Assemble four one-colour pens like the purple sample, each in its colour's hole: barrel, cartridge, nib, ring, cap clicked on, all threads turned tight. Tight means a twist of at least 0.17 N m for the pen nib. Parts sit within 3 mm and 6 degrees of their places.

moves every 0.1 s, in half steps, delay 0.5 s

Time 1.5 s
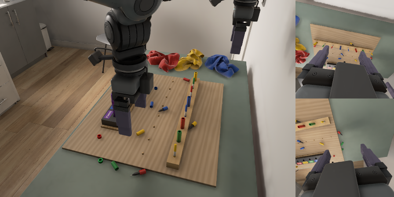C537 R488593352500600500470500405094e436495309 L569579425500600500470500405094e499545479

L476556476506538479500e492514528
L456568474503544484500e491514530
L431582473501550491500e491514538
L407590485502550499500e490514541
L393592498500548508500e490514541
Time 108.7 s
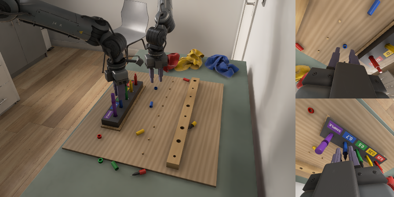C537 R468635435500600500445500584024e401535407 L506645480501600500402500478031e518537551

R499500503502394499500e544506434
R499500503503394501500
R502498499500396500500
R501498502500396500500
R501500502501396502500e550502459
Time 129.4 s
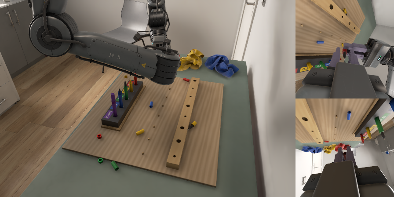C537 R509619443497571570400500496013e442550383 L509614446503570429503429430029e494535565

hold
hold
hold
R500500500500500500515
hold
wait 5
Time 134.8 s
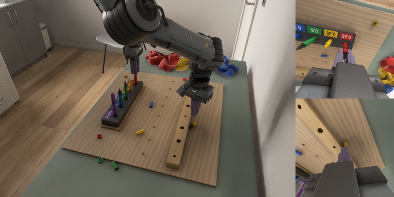C537 R541642415500600501577500436000e489538369 L482632478500600500530501595014e426526520

R516528510 L499504498500600500500e560532586
R510530505500502500500 L499502498498608501500
R504530501 L499502498498610501500e576526575
R502528499 L499502498498612501500
R501524502 L499502498498612501500
R500518500 L499502498500610500500e587516550
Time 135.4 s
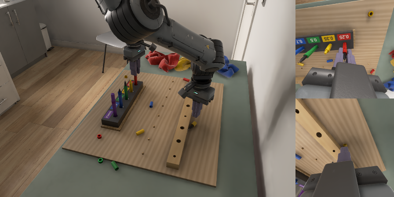C537 R543646416500600500576500435006e491538373 L482633478500600500564500577014e432530529

R500514500500500500476 L499502498500610500500
R501510497 L499502498500612500500e586510534
R500506500 L499502498500612500500
L500502500500610500500e580504521
L500502500500610500500
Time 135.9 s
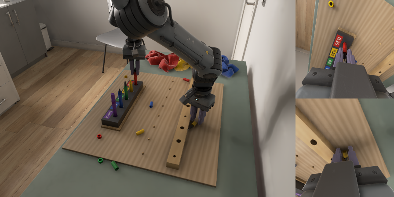C537 R545654417500600500575500434024e494538381 L482633478500600500598500482014e453536549

L500502500501612502500
L500502500501612502500e573502500
L500502500500610500500
L500502500500610500500
L500502500500612500500
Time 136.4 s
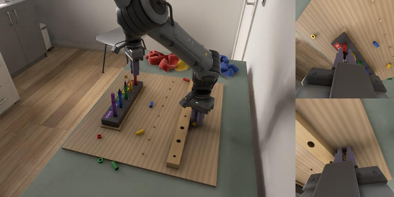C537 R545656417500600500575500434014e495538383 L482633478500600501532500405014e477539558

L500502500500612500500
L500502500500610500500
L502502499502612499500e569500466
L502502499502612499500
L502502499500610500500
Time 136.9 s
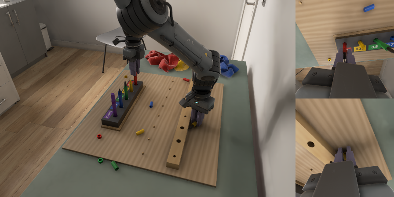C537 R545656417500600500575500434013e495538383 L482634478500600500432500426014e497539558

L502502499500612500500
L501502497500612500500
L501502497499612498500e565490434
L501502497499612498500
L501502497500612500500
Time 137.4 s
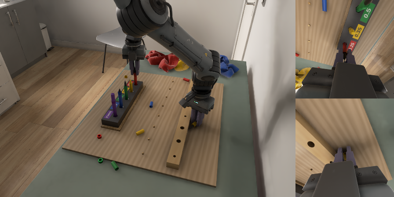C537 R545656417500600500575500434013e495539383 L482634478500600500403500524014e515538551

L501502497500612500500
R500500500 L501502497499612498500
L499502498499608498510e520490452
L501502497502590499500e502500487
L499502498500566500500e501502489
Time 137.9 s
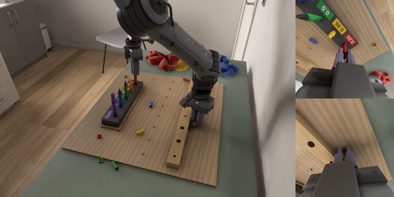C537 R545656417500600500575500434013e495539383 L482634478500600499475501597014e533535536

L499502498500536500500
L499502498500512500500
hold
hold
hold
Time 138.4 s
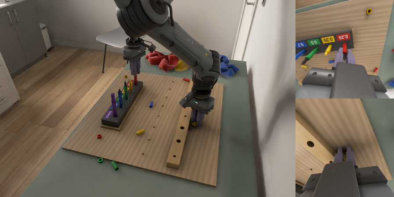C537 R544656417500600500575500434013e495538383 L482634478499600500568501574014e542532522

hold
hold
L500500500500474500500
L500500500500446500500
L499500503500420500500
L498500501500400500500
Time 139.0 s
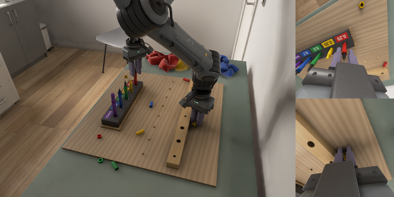C537 R544656417500600500575500434013e495539383 L482634478499600500579501562024e543532521

L498500501500392500500
L500500500500392500500
L500500500499392498500
L500500500499392498500
L500500500500392500500
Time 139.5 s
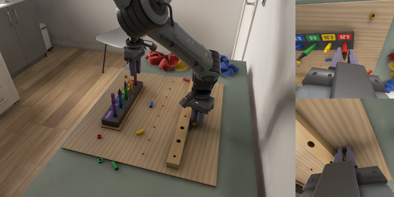C537 R545656417500600500575500434013e495539383 L482634478500600499541501591024e538534529

L500502500500392500500
L498502501499392498500
L498500501499390498500
L500500500500392500500
L500500500500392500500e445500517
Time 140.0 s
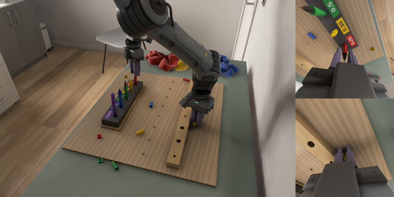C537 R544656417500600500575500434013e495539383 L482634478500600500441500581024e521538547

L499500498499392498500
L501500497499392498500
L497500499499392498500
L497500499499392498500
L499500498499392498500
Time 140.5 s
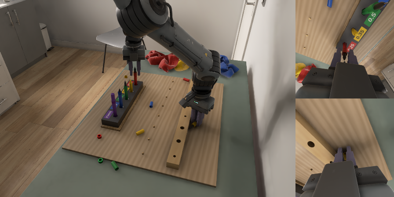C537 R544656417500600500575500434013e495539383 L482634478500600501401500488024e502539557

L499500498500392500500
L499502498500392500500
L502502499499392498500e426494479
L502500499499392498500
L501500497499392498500
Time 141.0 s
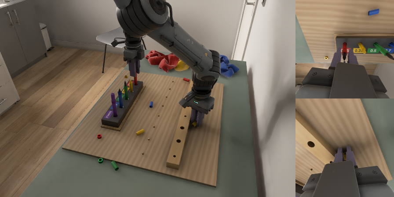C537 R544656417500600500575500434013e495539383 L482634478500600501462501407024e485539559

L499500498500392500500e419488456
L500500500500394500500
L502500499501392497500
L499500498501392497500e426478431
L501500497499392498500
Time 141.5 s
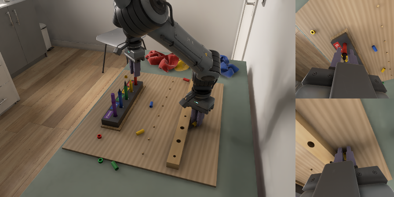C537 R545656417500600500575500434013e495538383 L482634478499600500562501422024e462538553

L503500501500396500476e438472421
L500500500500414500500
L500500500499436498500
L500500500500466500500
L500500500502490499500
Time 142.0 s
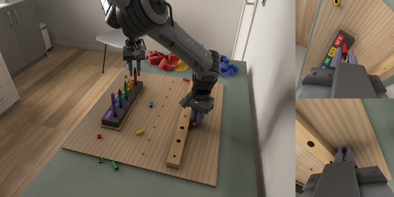C537 R544656417500600500575500434013e495539383 L482634478500600500599500515024e439533537

hold
hold
hold
hold
L500500500500526500500e515510529
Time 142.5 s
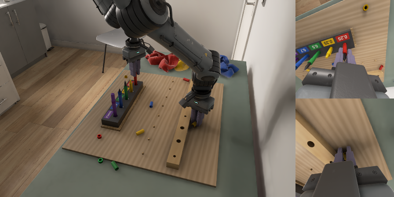C537 R544656417500600500575500434013e495539383 L482634478500600500572500570014e427526520

L500500500500556500500
L503502501498582501500e545526570
L502502499500600500500
L502500499500610500500e571530580
L502500499500610500500
L502500499500610500500e582520567
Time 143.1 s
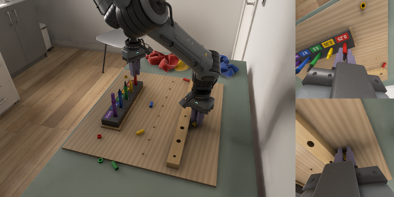C537 R544656417500600500575500434013e495539383 L482634478500600500581500558014e429527523

L502500499499610498500
L502502499498610501500e587514550
L502502499500610500500
L502500499500612500500
L502500499498612501500
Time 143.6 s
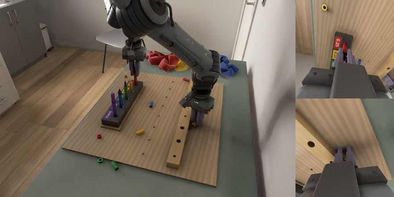C537 R544656417500600500575500434013e495539383 L482635478500600500594501465014e445535543

L501500497498610501500
L501500497500610500500
L501500497500610500500
L501500497500610500500e577502499
L501500497500610500500
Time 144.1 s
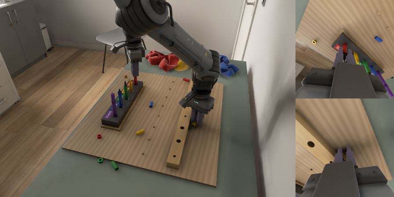C537 R544656417500600500575500434013e495538383 L482635478500600500514500401014e469539556

L501500497500610500500
L501500497498610501500
L501500497500610500500
L499500498500610500500
L499500498500610500500
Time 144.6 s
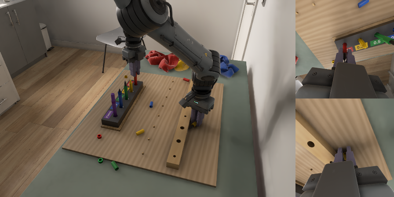C537 R544656417500600500575500434013e495538383 L482635478500600500420501440014e490539559

L499500498500610500500e569498460
L499500498500610500500
L499500498501610502500
L499500498500610500500
L499500498500610500500
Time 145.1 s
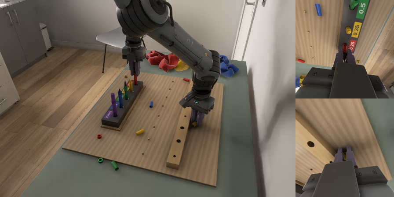C537 R544656417500600500575500434013e495538383 L482635478500600500409500541014e509539554

L499500498500610500500
L499500498500610500500
L499500498500608500500e551480417
L500502500500608500500e538484434
L500502500500606500510e515492468
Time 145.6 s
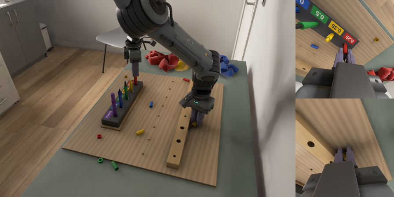C537 R545656417500600500575500434013e495539383 L482635478500600499493501600014e527537542

L500500500500588500500e501500496
L500500500500566500500e495504506
L500500500499536498500
hold
L499500498500500500500
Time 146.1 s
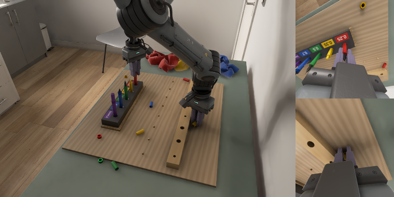C537 R544656417500600500575500434013e495539383 L482635478500600500584500555014e541533522

hold
hold
hold
L500500500500474500500
L500500500500444500500
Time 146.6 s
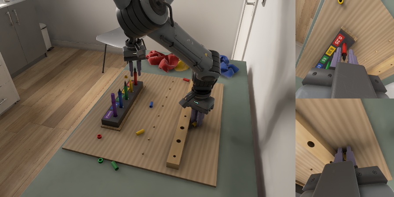C537 R544656417500600500575500434013e495539383 L482635478500600500599500517024e541533522

L499500503500420500500
L500500500500400500500
L500500500500392500500
L500500500500392500500
L500500500499392498500
L500500500499392498500
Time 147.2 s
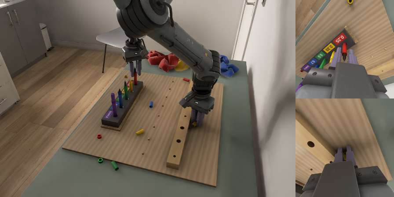C537 R544656417500600500575500434013e495539383 L482635478500600500590500544024e539534526

L500500500500392500500
L500500500500392500500
L499500498497392499500
L499500498499390498500
L500500500500392500500
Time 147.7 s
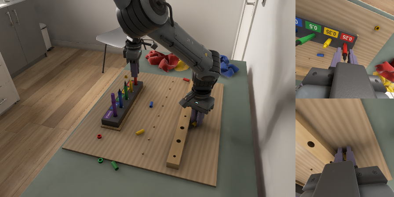C537 R545656417500600500575500434013e495539383 L482635478500600500507500600024e523538544

L499500498500392500500
L502500499499392498500
L499500498499392498500
L499500498500392500500
L500500500500392500500
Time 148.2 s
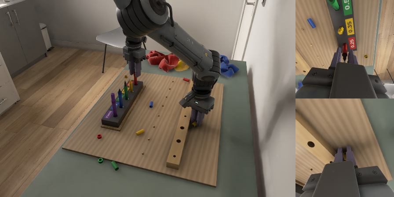C537 R545656417500600500575500434013e495539383 L482635478500600500416500555024e505540555

L500500500499392498500
L500500500499392498500
L500500500500392500500
L500500500500394500500
L499500498502394499500
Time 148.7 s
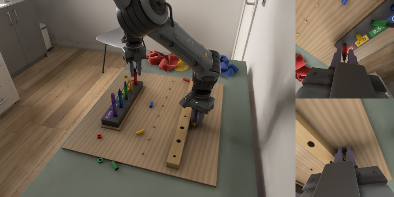C537 R544656417500600500575500434013e495539383 L482635478499600500411500454024e486540559

L501500497502392499500
L501500497499392498500
L500500500499392498500e420480445
L499500503500392500500
L500500500500392500500
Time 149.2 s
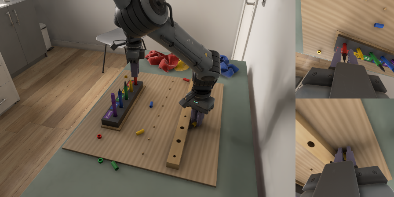C537 R544656417500600500575500434013e495539383 L482635478499600500496500400024e464538554

L499500498502392499500e435474420
L500500500502396499476
L503500501500412500500
L500500500500436500500e473480448
L500500500501466497500
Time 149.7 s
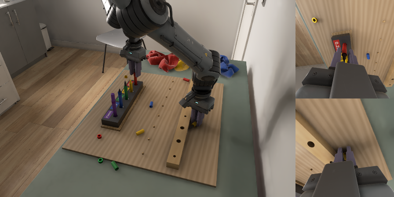C537 R545656417500600500575500434013e495539383 L482635478499600499585500448024e441533539

L500500500
L500500500500500500500
hold
hold
hold
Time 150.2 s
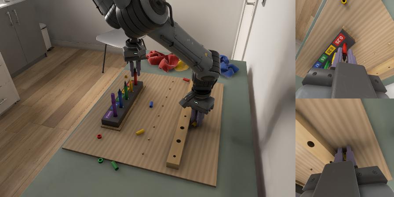C537 R544656417500600500575500434013e495539383 L482635478500600500597500526015e427526519

L502500499500526500500
L502500499500554500500
L502500499500580500500e539524570
L501500497500598500500
L502500499498606501500e564528585
L500500500498608501500
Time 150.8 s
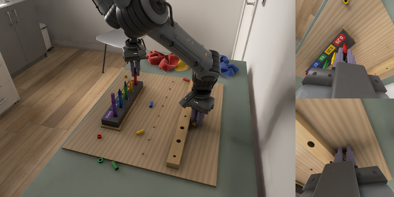C537 R544656417500600500575500434013e495539383 L482635478500600500597500525014e426526518

L499500498500608500500
L501500497500608500500
L502500499498608501500
L500500500498608501500e585514549
L499500498500606500500
